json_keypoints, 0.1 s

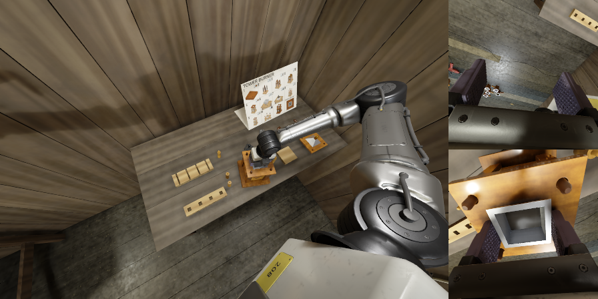R 314 -348 985, 0 0 -100, -52 -85 0, 71. L 352 380 1467, 0 0 -100, 0 -100 0, 94. Base. Head -40 63. Camera 208 -41 1646, 35 -29 -89, -65 -76 0
{"right": {"points": [313.0, -347.1, 1105.5, 337.3, -309.1, 985.4, 289.7, -386.3, 985.5]}, "left": {"points": [351.9, 380.3, 1586.5, 351.9, 323.3, 1466.5, 351.9, 437.3, 1466.5]}, "base": [0.0, 0.0, 0.000], "head": [-0.701, 1.098]}

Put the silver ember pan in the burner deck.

{"right": {"points": [312.4, -346.6, 1103.4, 334.5, -313.0, 983.4, 292.1, -381.7, 983.5]}, "left": {"points": [351.9, 380.3, 1586.5, 351.8, 323.3, 1466.5, 351.8, 437.3, 1466.5]}, "base": [0.0, 0.1, 0.000], "head": [-0.700, 1.098]}
